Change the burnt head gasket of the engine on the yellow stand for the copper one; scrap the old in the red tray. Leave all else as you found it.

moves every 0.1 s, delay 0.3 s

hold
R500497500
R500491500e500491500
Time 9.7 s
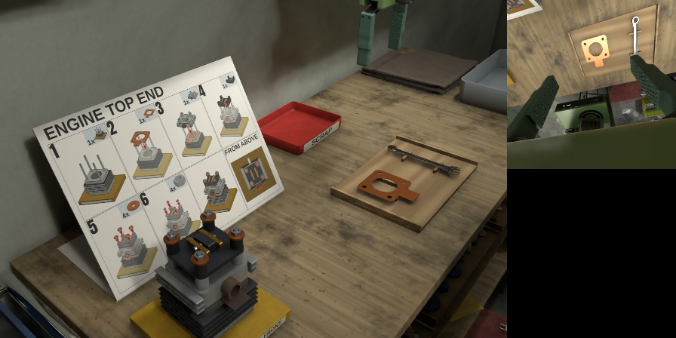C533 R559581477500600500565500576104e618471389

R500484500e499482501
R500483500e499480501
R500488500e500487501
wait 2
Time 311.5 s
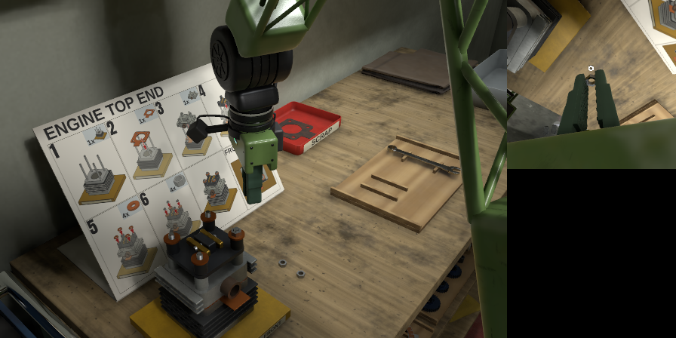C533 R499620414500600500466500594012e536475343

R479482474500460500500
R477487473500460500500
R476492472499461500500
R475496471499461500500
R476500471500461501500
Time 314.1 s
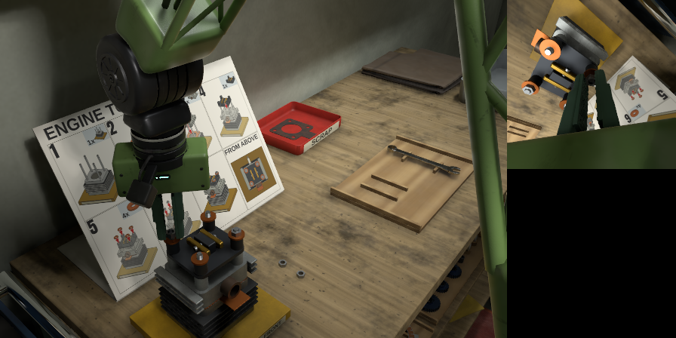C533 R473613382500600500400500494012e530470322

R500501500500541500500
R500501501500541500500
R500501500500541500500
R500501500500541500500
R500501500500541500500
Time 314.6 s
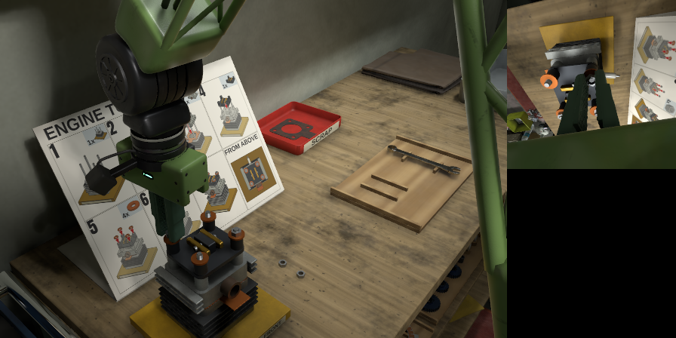C533 R473613382500600500424500565012e530470322

R500501500500541500500
R500501500500540500500
R500500500500540500500
R501500500500541500500
R500500500500541500500
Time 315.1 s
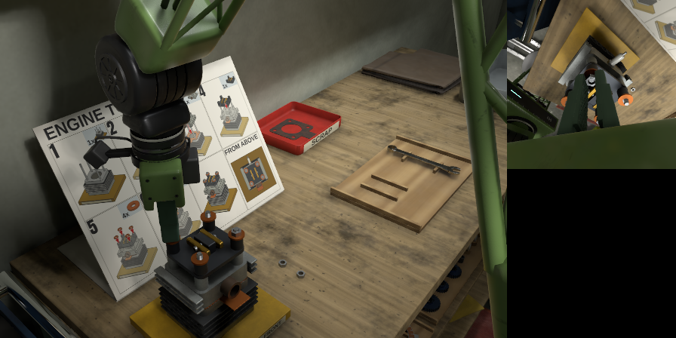C533 R472613383500600500491500600012e530470322

R500500500500541500500
R500500500500540500500
R500500500500540500500
R500500500500540500500
R500500500500540500500
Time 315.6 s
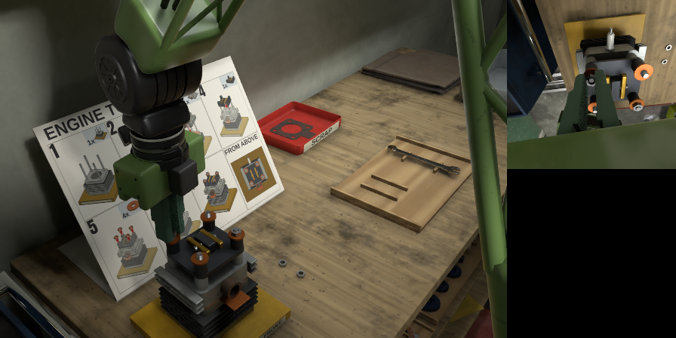C533 R473613383500600500563500578012e530470322

R500500500500540500500
R500500500500540500500
R500500500500540500500
R500500500500541500500
R500500500500541500500
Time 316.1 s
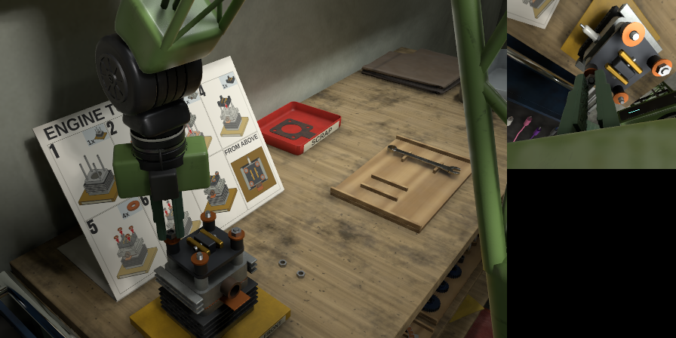C533 R473613383500600500599500513012e530470322

R500500500500540500500
R500500500500540500500
R500500500500540500500
R500500500500540500500
R500500500500540500500
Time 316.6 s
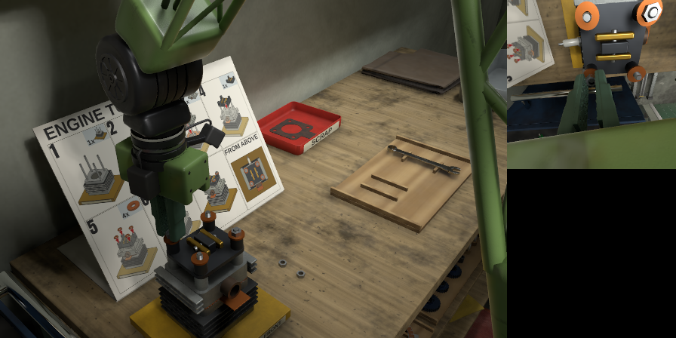C533 R473613383500600500580500440012e530470322

R500500500500540500500
R500500500500540500500
R499500500500541500500
R499500500500541500500
R500500500500538500500
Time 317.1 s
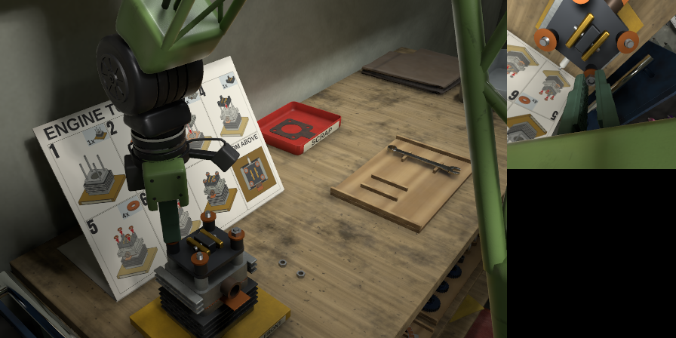C533 R473613383500600500516500401012e530470322

R500500500500524500500
R500500500500509500500
hold
hold
R500500500500500500510
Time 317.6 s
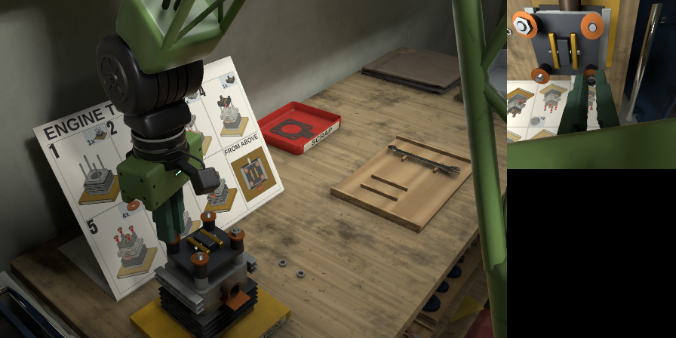C533 R473614382500600500452500413012e530470322

R500500500500500500507
hold
hold
R500500500500492500500
R500500500500476500500
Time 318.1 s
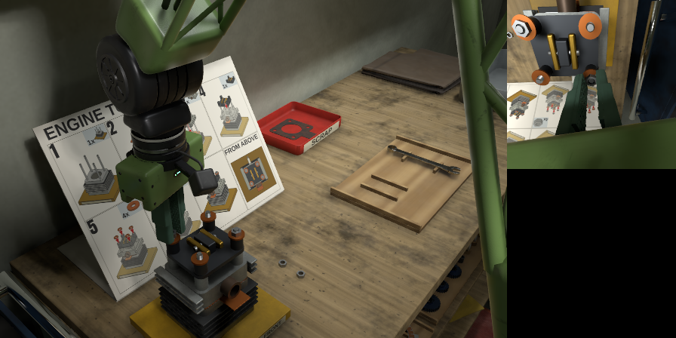C533 R473614382500600500450500413019e530470322

R500500500500464500500
R500500500500460500500
R500500500500460500500
R500500500500460500500
R500500500500460500500
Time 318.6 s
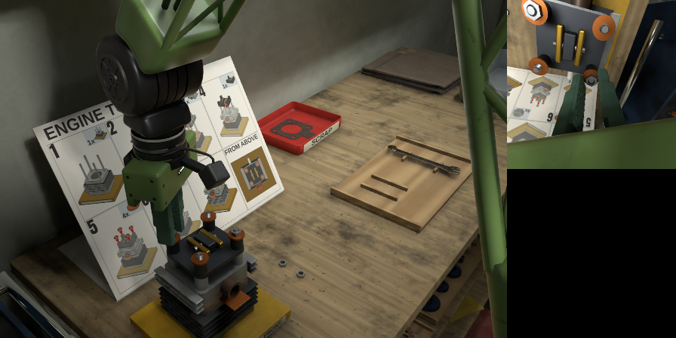C533 R473614382500600500480500402019e530470322

R500500500500460500500
R500500500500460500500
R500500500500460500500
R500500500500460500500
R500500500500459500500
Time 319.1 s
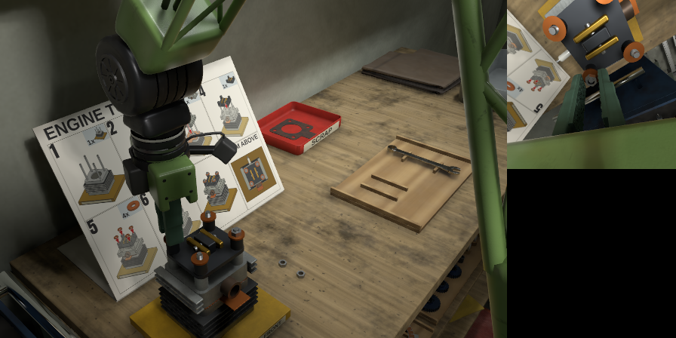C533 R473614382500600500553500415019e530470322

R500500500500459500500
R500500500500460500500
R500500500500460500500
R500500500500460500500
R500500500500460500500
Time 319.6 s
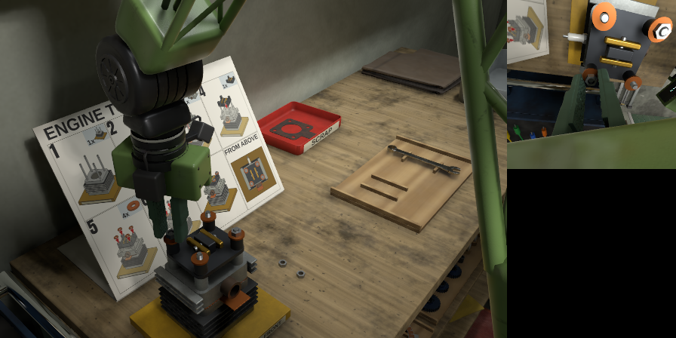C533 R473614382500600500597500476019e530470322

R500500500500460500500
R500500500500460500500
R500500500500460500500
R500500500500460500500
R500500500500459500500
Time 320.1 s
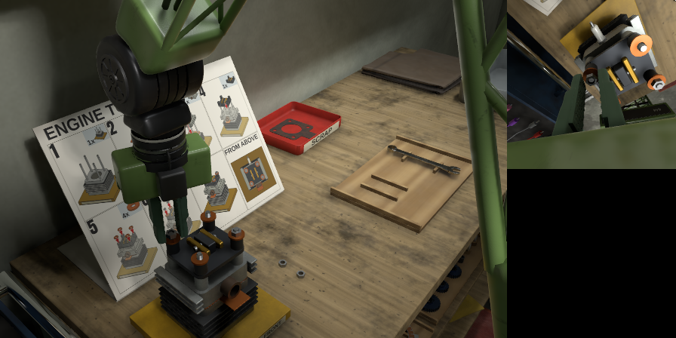C533 R473614382500600500586500550019e530470322

R500500500500459499500
R500500500500460499500
R499500500500460500500
R500500501500460500500
R500500500500460500500
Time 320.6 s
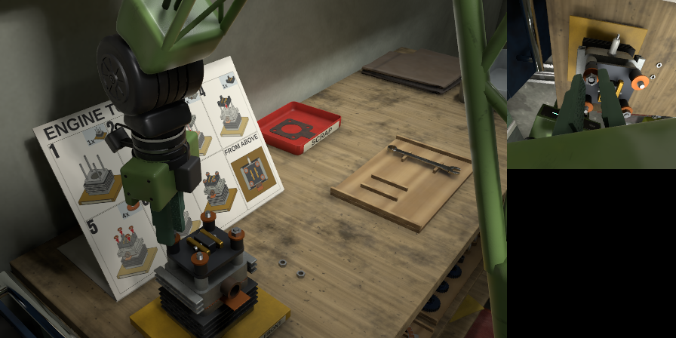C533 R473613382500600500527500596019e530470322

R500500500500460500500
R500500500500460500500
R500500500500460500500
R500500500500460500500
R500500500500459500500
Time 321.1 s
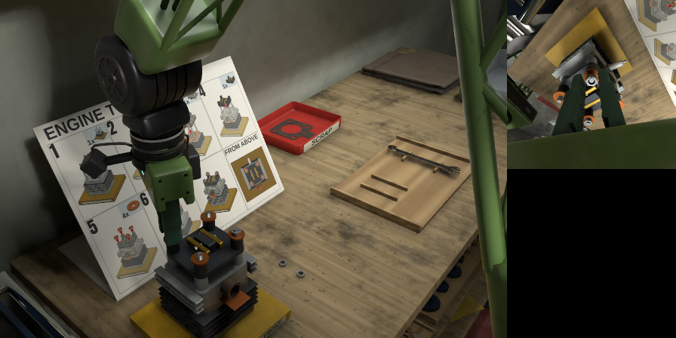C533 R473614382500600500453500588019e530470322

R500500500500460500500
R500500500500463500500
R500500500500468500500
R500500500500480500500
hold
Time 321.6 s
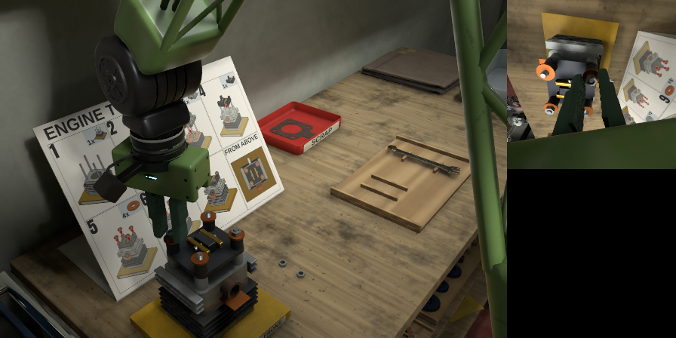C533 R473614383500600500405500531019e530470322

hold
R500500501500500500481
hold
R500500500
hold
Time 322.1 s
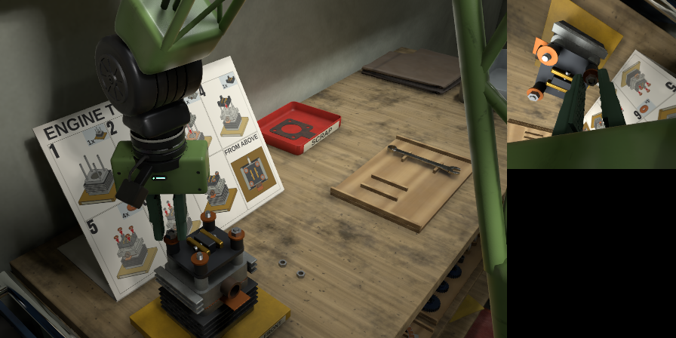C533 R473613382500600500400500500019e530470322

R500500500500503500500
R500500500500517500500
R500500500500533500500
R500500500500539500500
R500500500500540500500
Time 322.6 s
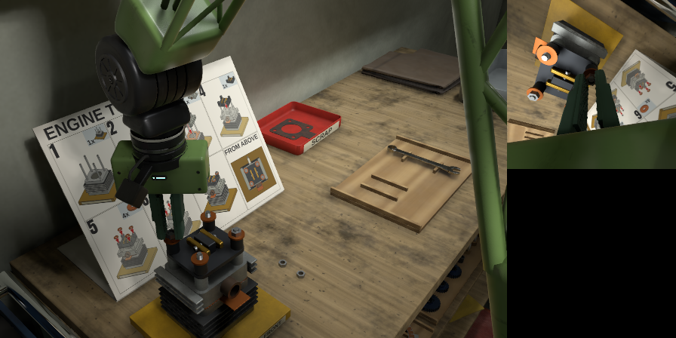C533 R473613383500600500400500501012e530470322

R500500500500540500500
R500500500500540500500
R500500500500541500500
R500500500500541500500
R500500500500540500500
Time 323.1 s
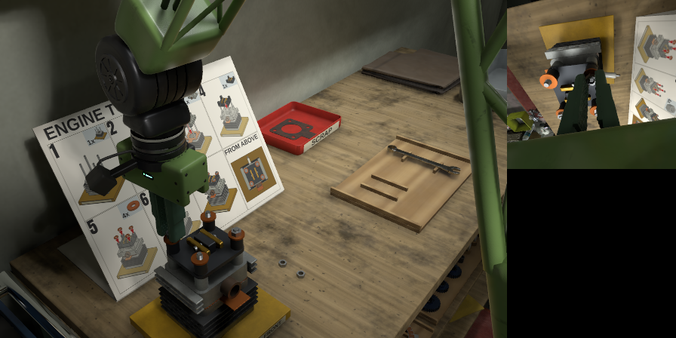C533 R473614383500600500424500565012e530470322

R500500500500540500500
R500500500500540500500
R499500500500540500500
R499500500500540500500
R500500500500540500500
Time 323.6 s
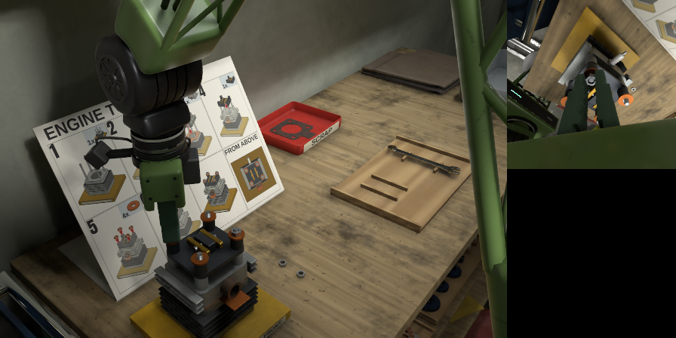C533 R473614383500600500491500600012e530470322

R500500500500541500500
R500500500500541500500
R500500500500540500500
R500500500500540500500
R500500500501540500500
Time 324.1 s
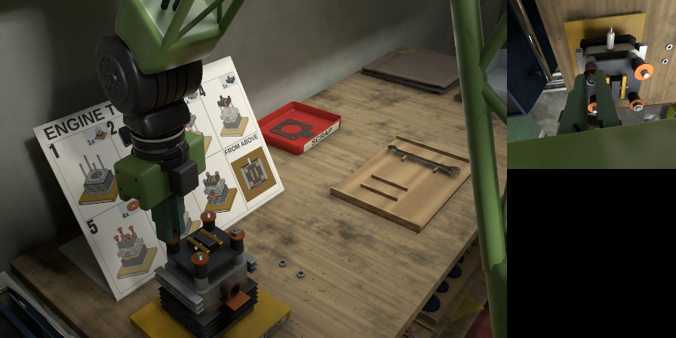C533 R473614382500600500563500578012e529470322

R500500501501540500500
R500500500500540500500
R500500500500540500500
R500500500500540500500
R500500500500541500500
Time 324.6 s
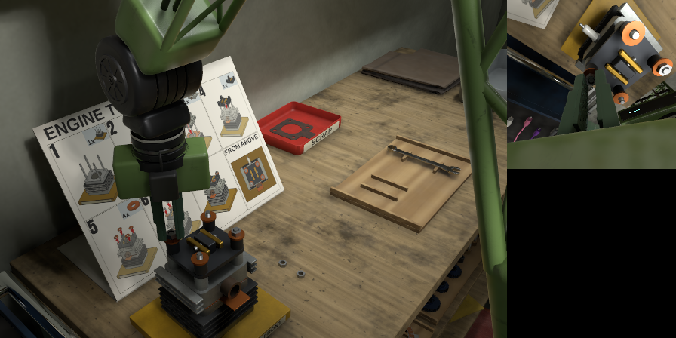C533 R473614382500600500599500512012e530470322

R500500501500541500500
R500500500500540500500
R500500500500540500500
R500500500500540500500
R500500500500540500500
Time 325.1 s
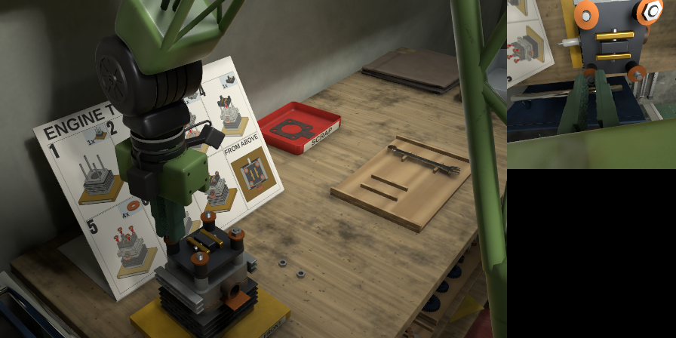C533 R473614382500600500580500440012e529470322

R500500500500540500500
R500500500500540500500
R500500500500541500500
R500500500500541500500
R500500500500540500500
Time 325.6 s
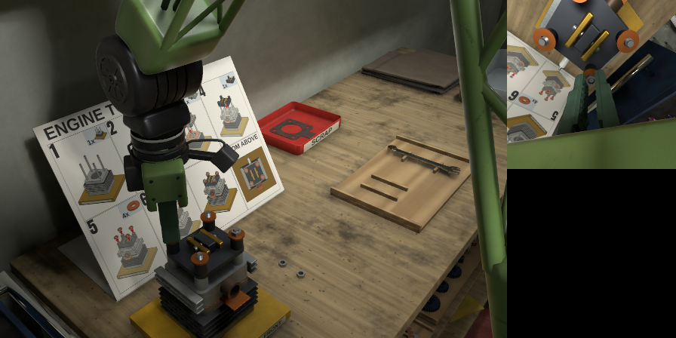C533 R473614383500600500516500401012e529470322

R500500500500529500500
R500500500500513500500
hold
hold
R500500500500500500510
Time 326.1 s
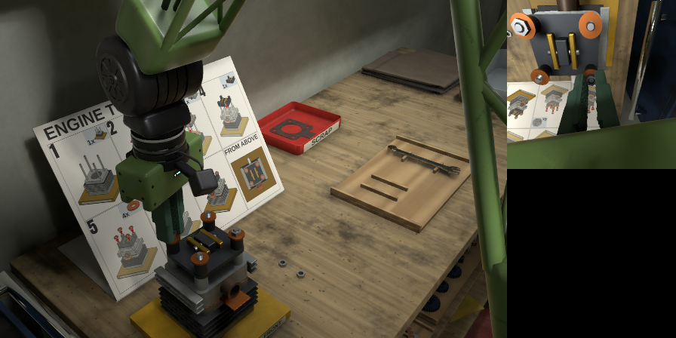C533 R473614383500600500448500415012e529470322

R500500500500500500507
hold
hold
R500500500500496500500
R500500500500481500500
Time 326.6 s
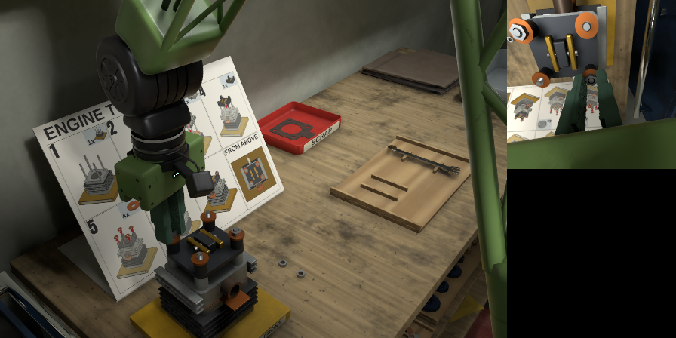C533 R473614383500600500446500416020e529470322

R500500500500467500500
R500500500500461500500
R500500500500459500500
R500500500500459500500
R500500500500460500500
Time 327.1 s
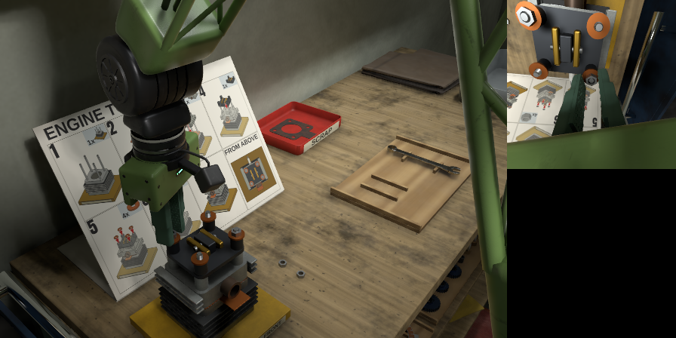C533 R473614383500600500470500405019e529470322

R500500500500460500500
R500500500500460500500
R500500500500460500500
R500500500500460500500
R500500500500460500500
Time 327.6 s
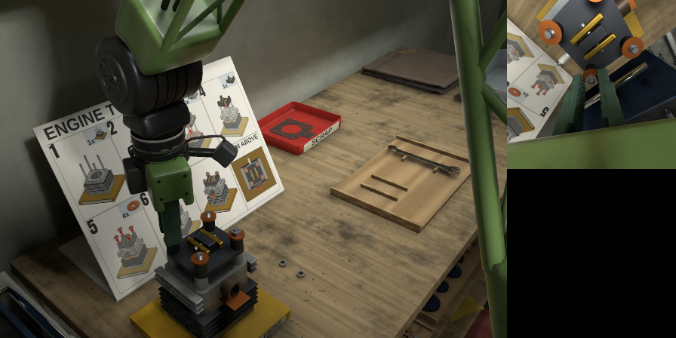C533 R473614383500600500545500411019e529470322

R500500500500459500500
R500500500500459500500
R500500500500460500500
R500500500500460500500
R500500500500460500500
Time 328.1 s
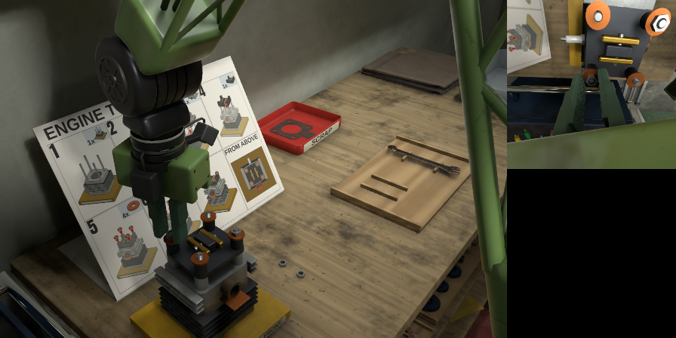C533 R473614383500600500594500467019e529470322

R500500500500460500500
R500500500500460500500
R500500500500460500500
R500500500500460500500
R500500500500460500500
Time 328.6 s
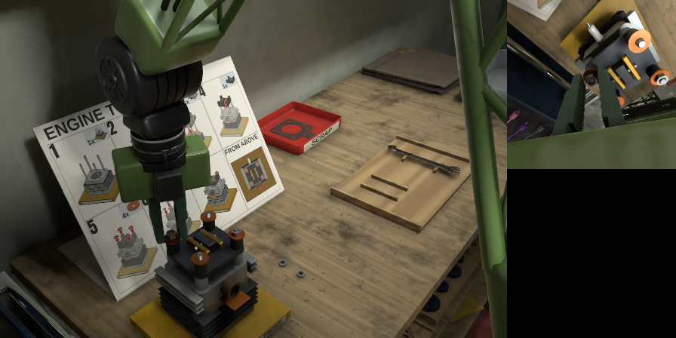C533 R472614383500600500591500542019e529470322

R500500500500459500500
R500500500500459500500
R500500500500460500500
R500500500500460500500
R500500500500460500500
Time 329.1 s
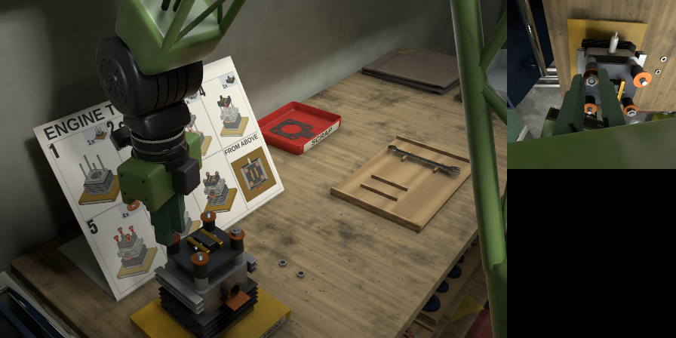C533 R472614383500600500536500593019e529470322

R500500500500460500500
R500500500500460500500
R500500500500460500500
R500500500500460500500
R500500500500459500500
